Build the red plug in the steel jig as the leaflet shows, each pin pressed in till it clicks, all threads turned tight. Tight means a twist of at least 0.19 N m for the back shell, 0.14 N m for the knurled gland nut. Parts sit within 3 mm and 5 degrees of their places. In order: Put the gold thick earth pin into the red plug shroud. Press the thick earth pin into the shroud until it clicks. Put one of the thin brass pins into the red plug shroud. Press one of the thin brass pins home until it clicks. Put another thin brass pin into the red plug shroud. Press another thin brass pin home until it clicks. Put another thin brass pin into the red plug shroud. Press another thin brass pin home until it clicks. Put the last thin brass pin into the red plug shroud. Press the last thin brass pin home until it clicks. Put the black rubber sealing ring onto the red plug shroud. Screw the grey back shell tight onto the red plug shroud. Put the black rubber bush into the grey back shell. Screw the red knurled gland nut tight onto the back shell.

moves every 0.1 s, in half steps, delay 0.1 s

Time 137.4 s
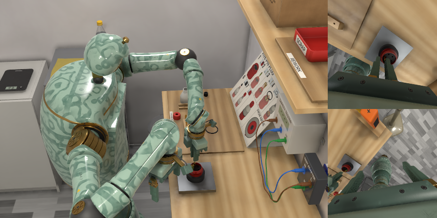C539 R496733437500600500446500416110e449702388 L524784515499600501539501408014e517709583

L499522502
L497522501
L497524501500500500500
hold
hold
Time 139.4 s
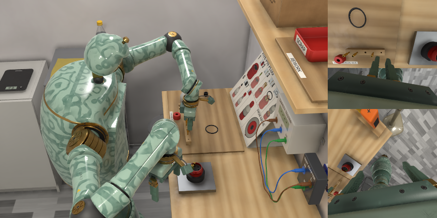C539 R495733437500600501446500416110e449702388 L522782564500600499478499402018e501713632

L499520533502518501500
L499518511
L499512502
L500506500
hold
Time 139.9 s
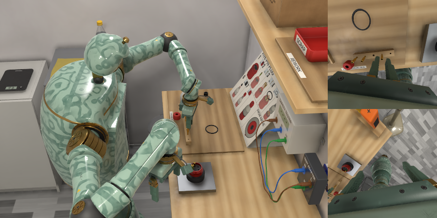C539 R496733437500600500446500416110e449702388 L522786568500600500471500404018e498716635

hold
hold
L499488475500488500496
L500478451500474500500
L503478428500470500500
L503482414500470500500
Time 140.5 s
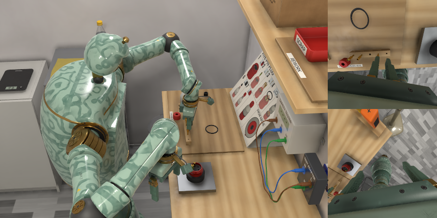C539 R496733437500600500446500416110e449702388 L522783561500600500483500402018e504713627

L504486408500468500500
L505488406498468499500
L504490405498470499500
L504490405498470499500e528492411
L505492406500470500500
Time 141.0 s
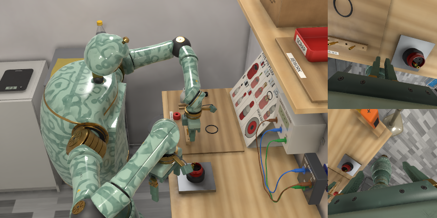C539 R496733437500600500446500416110e449702388 L523780536500600500512501401014e514708603

L504496410500470500500
L503504420498470499500
L502512438498472499500
L502520465498482499500
L501526489
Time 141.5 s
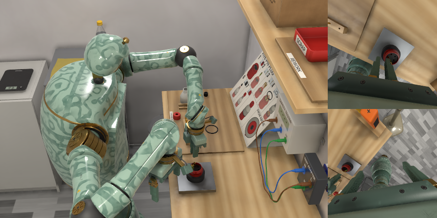C539 R496733437500600500446500416110e449702388 L524781515499600501538501407014e517708584

L500526500
L499524502
L499522502
L499522502
hold
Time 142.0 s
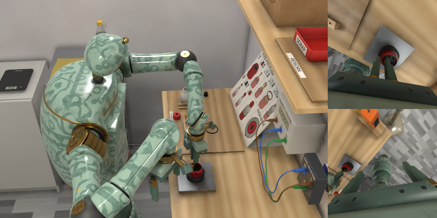C539 R495733437500600500446500416110e449702388 L525786515500600499539499408014e517711584

L499524502502500501500
hold
hold
L499504502
L499486506504502502500
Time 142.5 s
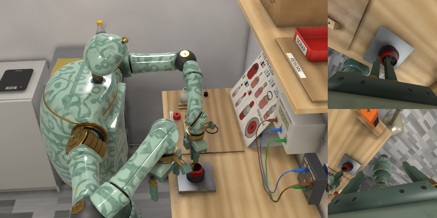C539 R495733437500600500446500416110e449703388 L525786515501600499539499408014e517710584

L499474524502514501500
L495472549500524500500
L494482573500530500500
L496490588500532500504
L495494594500532500500e481510594
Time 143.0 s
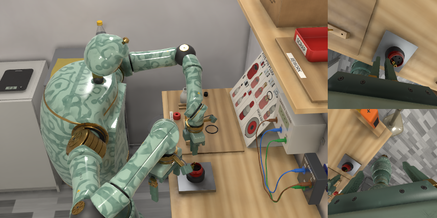C539 R495733437500600501446500416110e449703388 L524781527500600500521500402014e515708599

L494496596502530501500e475514593
L494500596502530501500
L495500594500532500500
L495502594500532500500
L496504592502530501500
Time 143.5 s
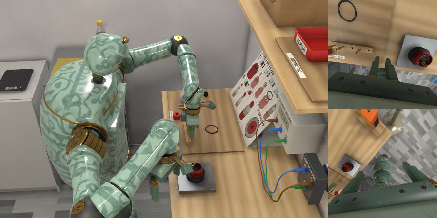C539 R496733437500600501446500416110e449702388 L523780552500600499492499400018e506712624

L497512580502530501500
L498518562502528501500
L498520535502518501500
L498518513
L499512502
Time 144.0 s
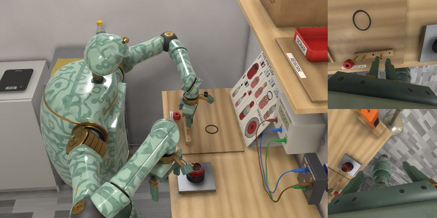C539 R496733437500600500446500416110e449702388 L522784568499600500470500404018e498716635

L500506500501500498500
hold
L498500499
hold
hold
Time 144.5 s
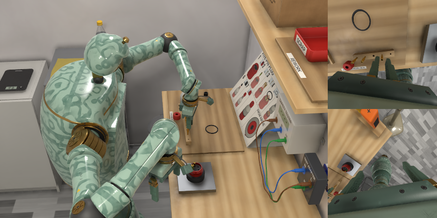C539 R496733437500600500446500416110e449702388 L522786568500600500470500404018e499716634

L501488476500486500496
L503478450500474500500
L503476428500470500500
L503482414500470500500
L502486409500470500500
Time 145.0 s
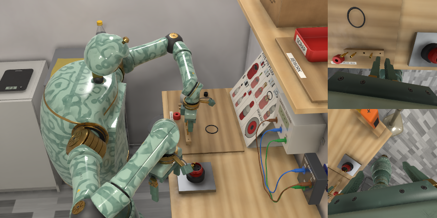C539 R496733437500600500446500416110e449702388 L523782554500600501491501400014e507712622

L503488407500468500500
L503490407498468499500
L504492405498470499500
L504492405498470499500
L504496410500470500500
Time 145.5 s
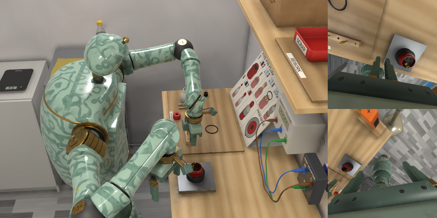C539 R496733437500600500446500416110e449702388 L524779528500600501520501402014e515707597

L503504420498470499500
L502512438498472499500
L501520467498482499500
L501526489
L500526500
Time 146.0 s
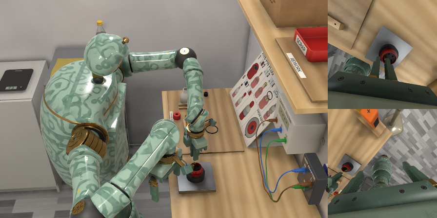C539 R496733437500600500446500416110e449702388 L524783515500600501539500408014e517708583

L499524502
L500522500
L499522502e502522501
hold
L499524502
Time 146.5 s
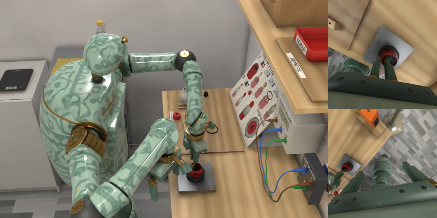C539 R495733437500600500446500416110e449702388 L524786515501600499539499408014e517711584

hold
hold
L499504502
L499486506504502502500
L499474524502512501500
L495472549500524500500
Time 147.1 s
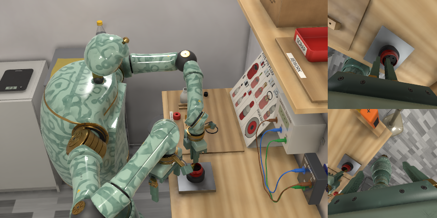C539 R496733437500600501446500416110e449702388 L525784515500600500537500407014e517709586

L494482573500530500500
L496490588500532500504
L497494593502532501500
L495496594502530501500
L494498596500530500500
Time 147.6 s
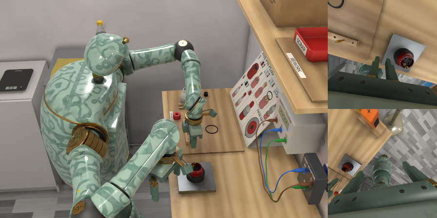C539 R496733437500600501446500416110e449702388 L524780537500600500510500401018e513709609

L494500596500532500500
L495502594502532501500
L496504590502532501500e454522582
L496512579502530501500
L495518563502528501500
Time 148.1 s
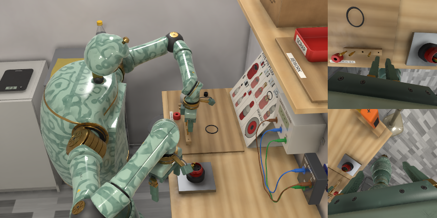C539 R495733437500600501446500416110e449703388 L522781561500600500481500402018e501714631

L498520535500518500500
L499518511
L500512500
L500506500
hold
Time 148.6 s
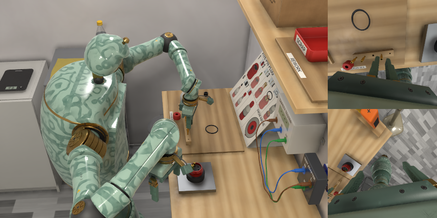C539 R496733437500600500446500416110e449703388 L522786568500600500471500404018e498717635

hold
hold
L501488476500488500496
L502478452500474500500
L503478428502470501500
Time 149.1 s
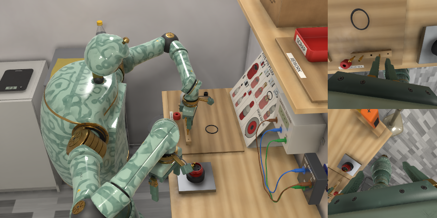C539 R496733437500600500446500416110e449703388 L522783563500600500480500402014e502715631

L503482414502470501500
L504486408500470500500
L503488407498468499500
L503490407498468499500
L503490407500470500500
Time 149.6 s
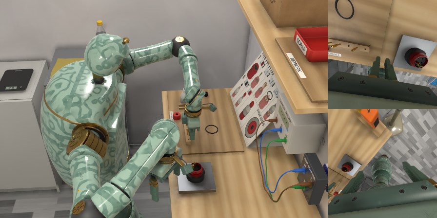C539 R496733437500600500446500416110e449702388 L523780538500600500509500400014e513709608

L503494407500470500500
L504496410498470499500
L504504421498470499500
L502512438498472499500
L502520465498482499500
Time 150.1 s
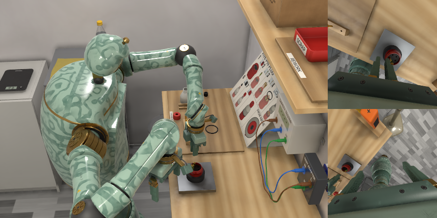C539 R496733437500600500446500416110e449702388 L524780516499600501536501407014e516707585

L501526489
L499526502
L499524502
L500522500
L499522502
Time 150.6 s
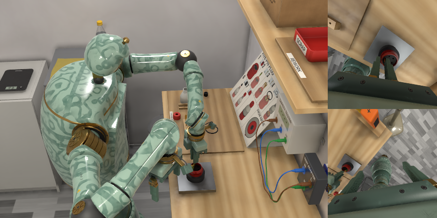C539 R495733437500600500446500416110e449702388 L525786515500600499539499408013e517710584

hold
L499524502
hold
hold
L499504502504500502500
L499486506504502502500
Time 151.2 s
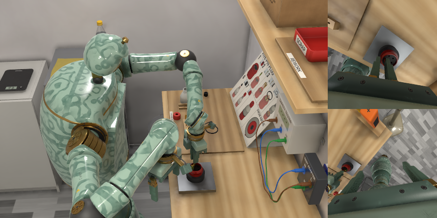C539 R495733437500600500446500416110e449703388 L524786515500600499539499408014e517710584

L499474524502514501500e498490526
L495472549500524500500e496492552
L494482573500530500500e492496572
L496490588500532500504e487498588
L495494594500532500500e481504589
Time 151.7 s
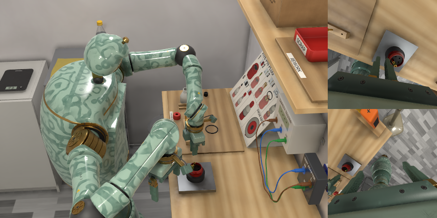C539 R495733437500600501446500416110e449702388 L524781527500600499522499402014e515709599

L496496595503530499500e476508591
L495498594502530501500
L494500596502532501500
L494502596500532500500
L495506594500530500500
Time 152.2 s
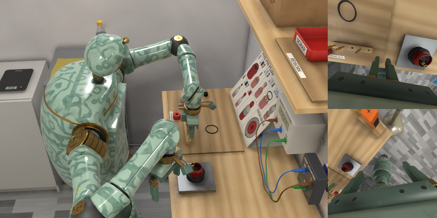C539 R496733437500600501446500416110e449703388 L523780552500600500492500400018e506711624

L496512579502530501500
L496516561502528501500
L498520535502518501500
L499518511
L500512500
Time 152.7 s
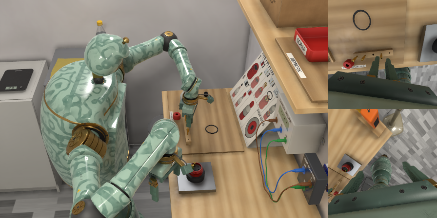C539 R495733437500600500446500416110e449703388 L522784568499600500470500404018e498716635

L500506500
hold
hold
hold
L501488476500488500496
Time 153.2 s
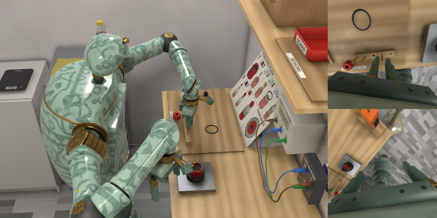C539 R496733437500600500446500416110e449702388 L522786568499600500471500404018e499716635

L501478449500474500500
L503478428501470498500
L503482414500470500500
L503486407500468500500
L504488405500468500500
